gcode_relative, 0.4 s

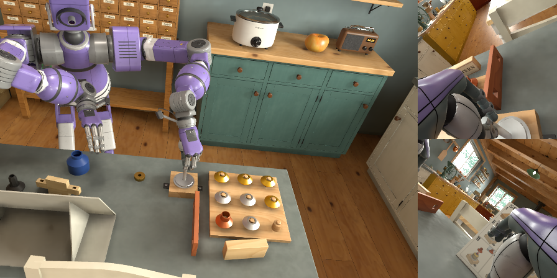R 473 37 124, 58 1 -82, 81 10 57, 96, tips 15 -12 123, 21 106 124, 4 106 125, -13 107 122. L 605 315 114, 0 1 -100, -99 -13 0, 3, tips 15 -37 125, 24 -55 125, 6 -54 126, -10 -43 56. Base. Camera 1355 16 888, -70 34 -62, 33 93 14

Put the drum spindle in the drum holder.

T1 M100 (index) -2.0 0.1 0.0
T1 M100 (middle) 0.0 -14.9 0.0
T1 M100 (ring) 0.0 -7.9 1.0
T2 G91 G1 X-0.6 Y-0.1 Z-2.9 A-0.3 B0.0 C0.0 S0.0
